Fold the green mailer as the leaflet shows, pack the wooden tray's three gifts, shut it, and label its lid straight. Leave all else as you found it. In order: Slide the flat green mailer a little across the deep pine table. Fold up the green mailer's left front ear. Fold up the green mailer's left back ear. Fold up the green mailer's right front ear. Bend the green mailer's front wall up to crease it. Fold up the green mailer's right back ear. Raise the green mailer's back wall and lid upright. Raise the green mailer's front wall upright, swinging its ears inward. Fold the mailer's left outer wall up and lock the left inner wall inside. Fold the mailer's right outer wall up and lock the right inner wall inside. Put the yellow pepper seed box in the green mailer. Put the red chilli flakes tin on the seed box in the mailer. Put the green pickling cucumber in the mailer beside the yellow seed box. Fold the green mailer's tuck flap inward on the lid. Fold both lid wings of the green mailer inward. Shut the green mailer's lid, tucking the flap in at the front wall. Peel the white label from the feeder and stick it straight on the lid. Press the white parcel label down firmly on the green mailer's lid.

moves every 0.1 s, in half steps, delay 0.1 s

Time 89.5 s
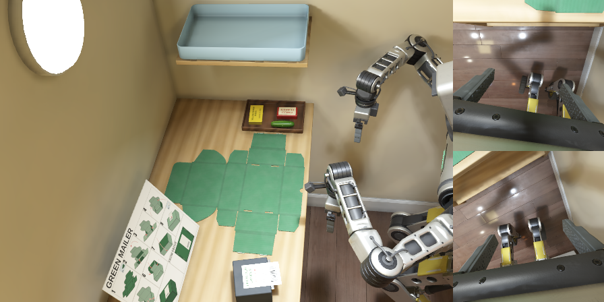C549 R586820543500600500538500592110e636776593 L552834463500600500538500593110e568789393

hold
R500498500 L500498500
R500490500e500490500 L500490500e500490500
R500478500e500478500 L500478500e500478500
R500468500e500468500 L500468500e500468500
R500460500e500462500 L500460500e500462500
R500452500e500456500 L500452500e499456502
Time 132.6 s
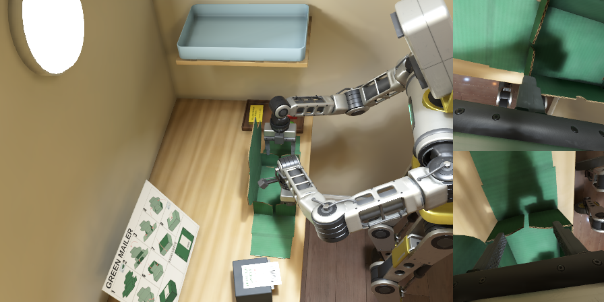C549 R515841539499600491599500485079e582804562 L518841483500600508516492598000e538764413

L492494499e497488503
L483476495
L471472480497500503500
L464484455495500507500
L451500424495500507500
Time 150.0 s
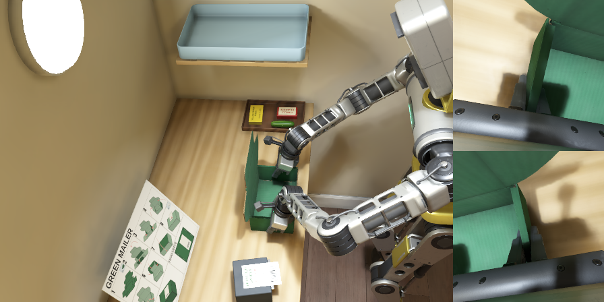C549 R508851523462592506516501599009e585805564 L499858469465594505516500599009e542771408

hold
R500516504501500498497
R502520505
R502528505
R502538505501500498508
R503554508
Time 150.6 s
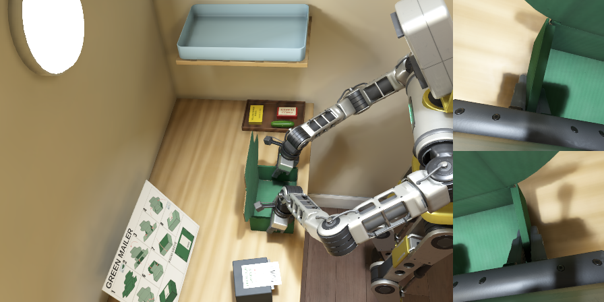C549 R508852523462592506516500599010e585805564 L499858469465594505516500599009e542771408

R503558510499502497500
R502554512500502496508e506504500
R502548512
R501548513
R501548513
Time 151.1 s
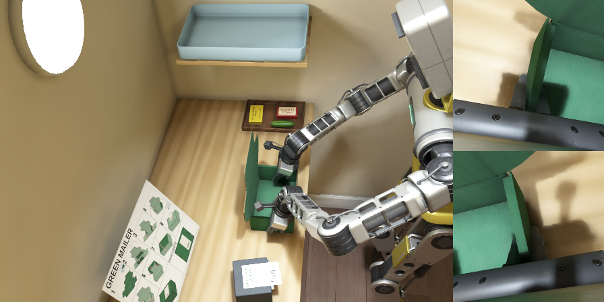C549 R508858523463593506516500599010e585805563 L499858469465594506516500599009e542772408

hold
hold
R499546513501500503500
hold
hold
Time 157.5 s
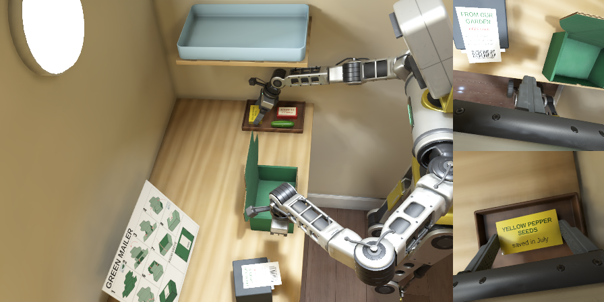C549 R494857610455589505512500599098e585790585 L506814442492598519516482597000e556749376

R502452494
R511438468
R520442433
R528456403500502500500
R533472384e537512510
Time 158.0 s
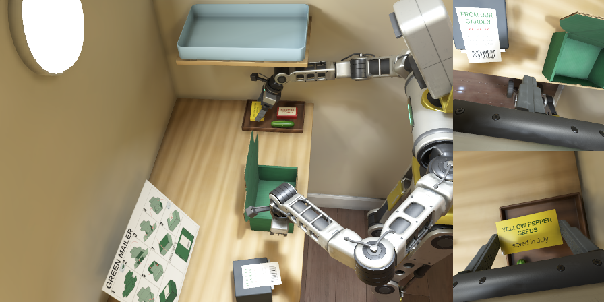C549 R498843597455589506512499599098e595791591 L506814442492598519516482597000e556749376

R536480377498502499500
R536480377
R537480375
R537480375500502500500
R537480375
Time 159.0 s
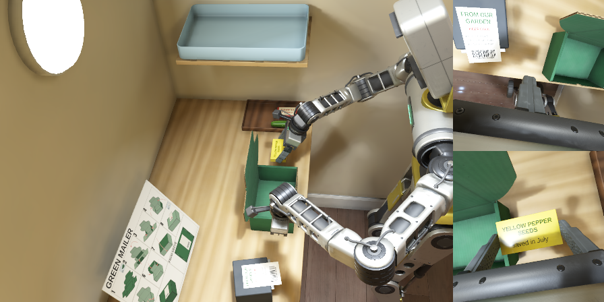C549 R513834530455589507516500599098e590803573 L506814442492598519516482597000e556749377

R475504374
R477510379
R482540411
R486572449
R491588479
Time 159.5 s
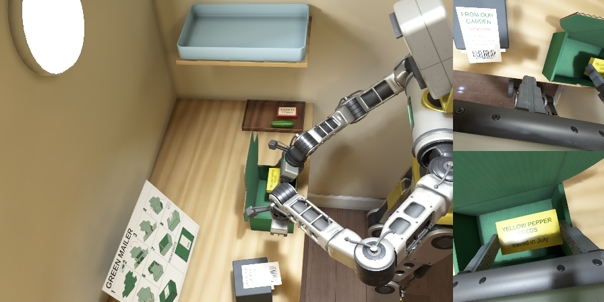C549 R507842504455589508516500599098e581806552 L506814442492598519516482597000e556749376

R495584496
R499564502
R499540502
R499522502
R499512502500500500510
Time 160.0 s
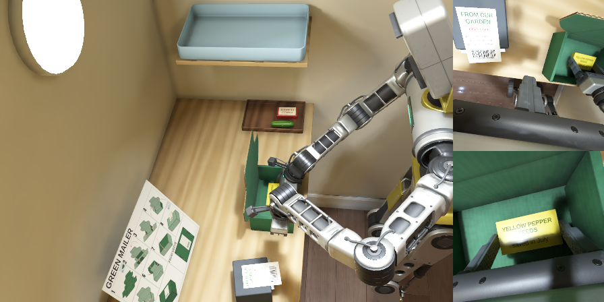C549 R507857503455589507515500599098e583808549 L506814442492598519516482597000e556749376

hold
hold
hold
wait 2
R502472501e490492509
R502438501
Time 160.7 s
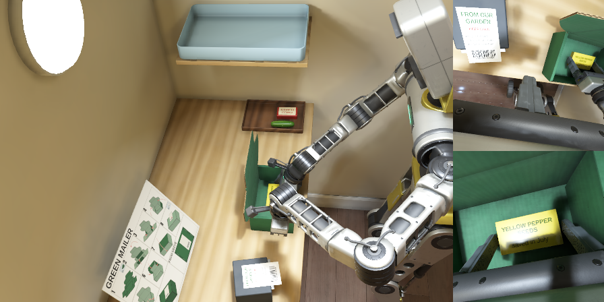C549 R507855503455589507516500599108e583808550 L506814442492598519516482597000e556749376

R506406502
R513394510500502496497
R518418546496510488500
R521458588494516478496
R522488617492522471500
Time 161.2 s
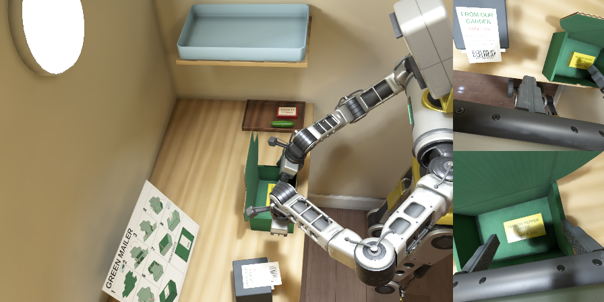C549 R510834513463593507522501598101e581804557 L506814442492598519516482597000e556749376

R524502630491526468497e514486562
R525508633492534471500e519486561
R524508634494542476500
R527510633495558485500
R527510633496570494500
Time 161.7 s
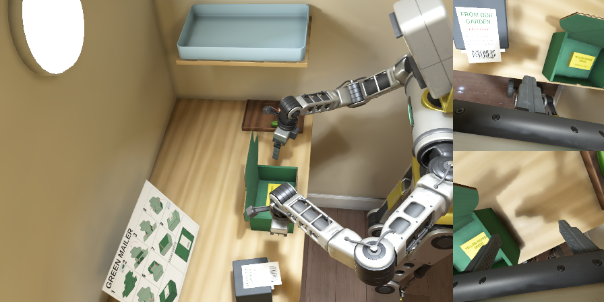C549 R517836549488599509556500583098e587802572 L506814442492598519516482597000e556749376

R527510633499576497500
R527510633499578497500
R525512631500578500500
R525512633504576501500
R525514631504574501500
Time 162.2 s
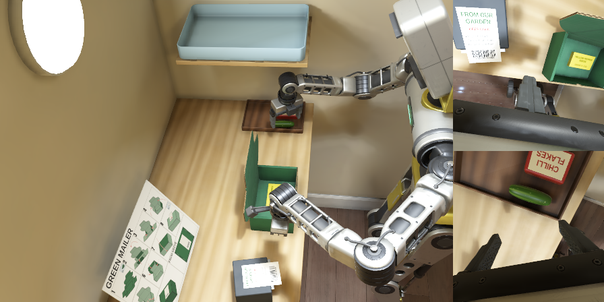C549 R523839585497599513597500525098e595802580 L506814442492598519516482597000e556749376

R522520623504566501500
R514532600504542501500e504486521
R504538571504520501500
R500526537
hold
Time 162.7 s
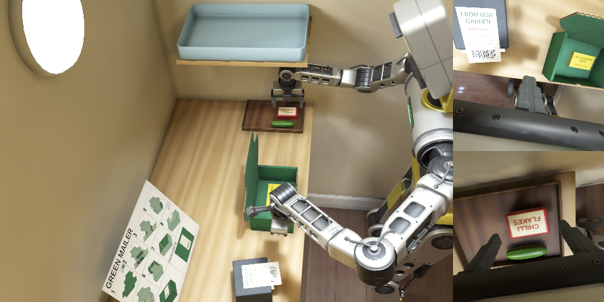C549 R527846608501599516600500490098e596799584 L506814442492598519516482597000e556749376

hold
R500500500
R500504500
R497518501500504500500
R496532500500506500500
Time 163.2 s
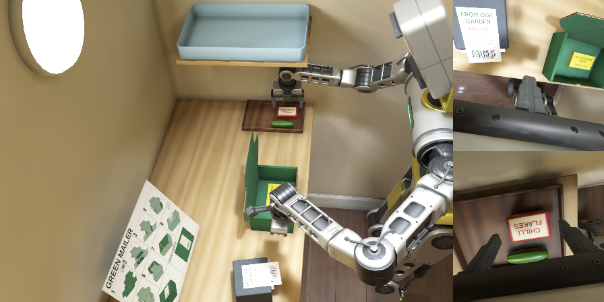C549 R526848608501599516599501490098e596799584 L506814442492598519516482597000e556749376

R495542502500506500500
R497544501
R498534499
R500520500
R500508500
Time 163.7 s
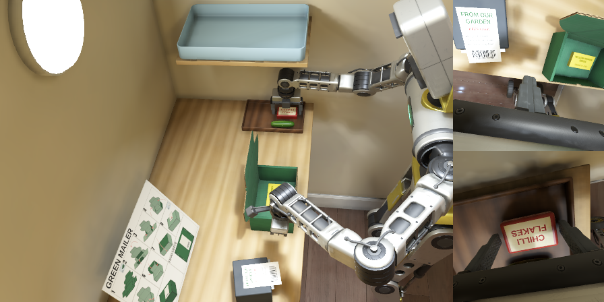C549 R526857608502599516599500487098e595801582 L506814442492598519516482597000e556749376

hold
hold
R499500502500500500497
hold
R500500500500500500497
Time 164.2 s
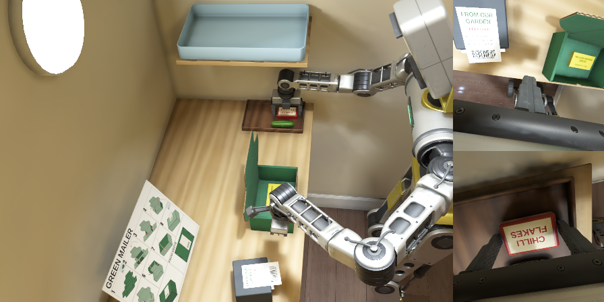C549 R526858608502599516599500487095e595801581 L506814442492598519516482597000e556749376

hold
R500500500500500500497
hold
R500500500500500500497
hold
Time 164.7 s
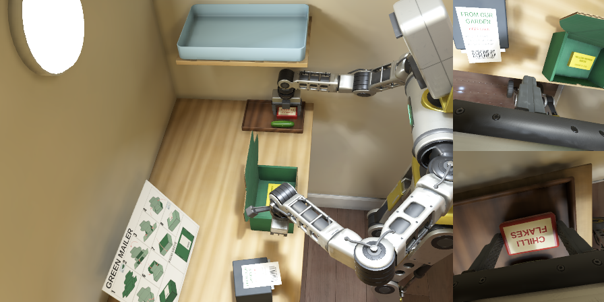C549 R526857608502599516599500487086e595801581 L506814442492598519516482597000e556749376

R500500500500500500497
hold
R500500500500500500497
hold
R500500500500500500497
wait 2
R500478500500500500497
R500454496498498499500
R495438470498484499500
R490440440496464499500
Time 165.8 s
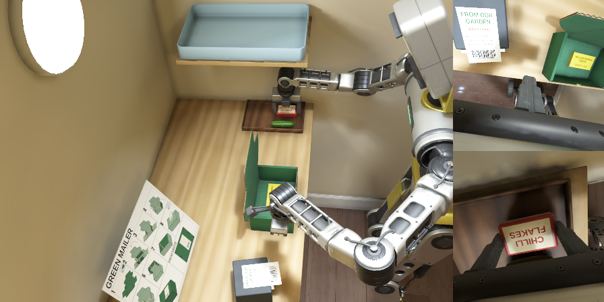C549 R526851607502599515599500489085e595800583 L506814442492598519516482597000e556749376

R485456408496448499500
R482470389496436499500
R481478380496430499500
R480478382496430499500e484502485
R479478380498430499500e477498482
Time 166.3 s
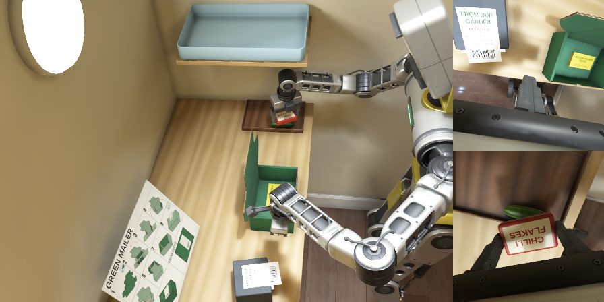C549 R521841580495599512591500542085e594802579 L506814442492598519516482597000e556749376

R479478380499430502500e472500478
R479478380499432502500
R478478382499434502500
R478482382501440503500
R478488382501450503500
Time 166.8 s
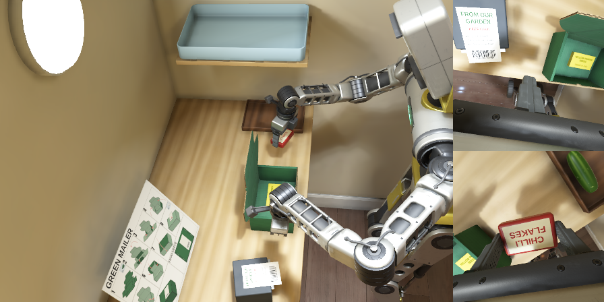C549 R516835548488599506547500588085e585801571 L506814442492598519516482597000e556749376

R477494379501466503500
R477500379499478502500
R476502381499482502500
R477508385499484502500
R479528406501488503500
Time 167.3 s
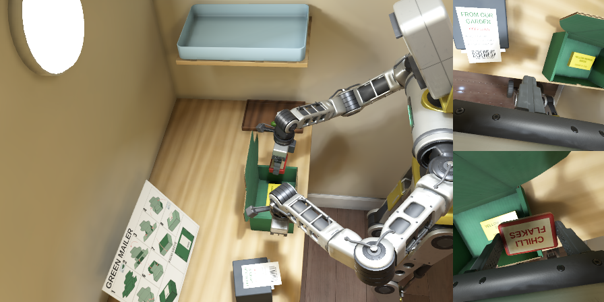C549 R510834515485599503521500598085e574800552 L506814442492598519516482597000e556749376

R484552431502492501500
R488568465500496500500
R493572491
R497560501
R499538502
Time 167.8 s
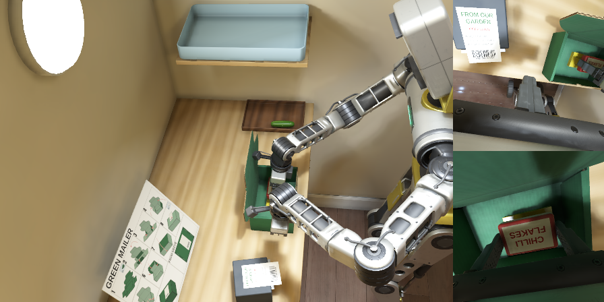C549 R507850503485599503516499599085e574801543 L506814442492598519516482597000e556749376

R501520503
R499510502500500500508
R499504502
hold
hold
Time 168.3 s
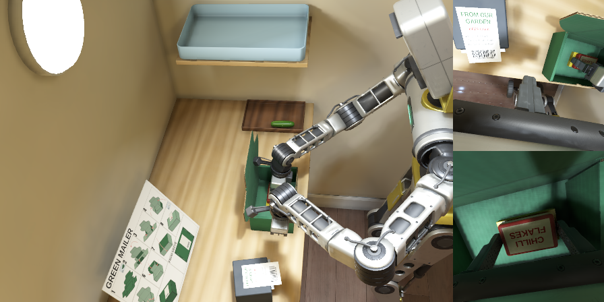C549 R507854503485599503516500599093e574802543 L506814442492598519516482597000e556749376

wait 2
R500472500
R502440501500500500497e490488515
R508414507499500502500e488484525
R517410522500498500480
R521436560499498502500
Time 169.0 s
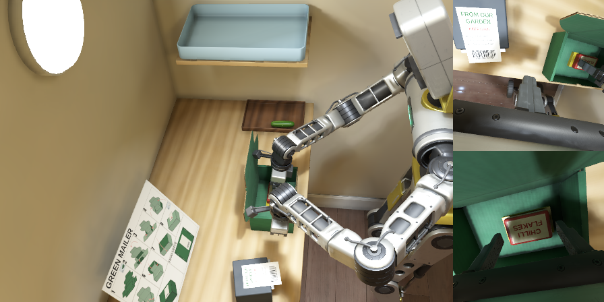C549 R508840504484599503516500599075e572799548 L506814442492598519516482597000e556749376

R524474598501500503478
R525498622501500503500
R523504626501498503489
R522508627
R522510627500498500500
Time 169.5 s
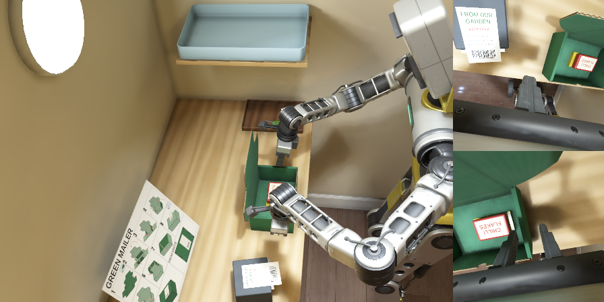C549 R514835533481598503514500599036e584801570 L506814442492598519516482597000e556749376

R522512627501496498500
R522512627501496498500
R522514627501496498500
R523514626500494496500
R521518625
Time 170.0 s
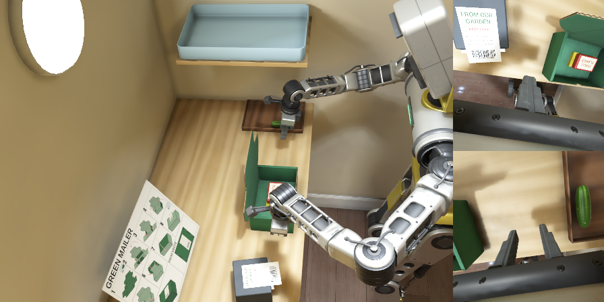C549 R520838567483598502511500599036e598796588 L506814442492598519516482597000e556749376

R517524619501496498500
R512534595
R506538567
R501526535
hold
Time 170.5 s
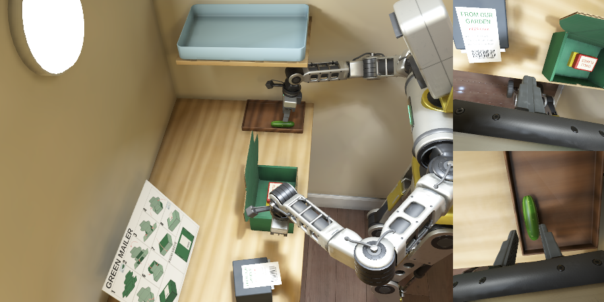C549 R523846592484599501508500600036e604793594 L506814442492598519516482597000e556749376

hold
hold
R500500500
hold
R496510499500504500500
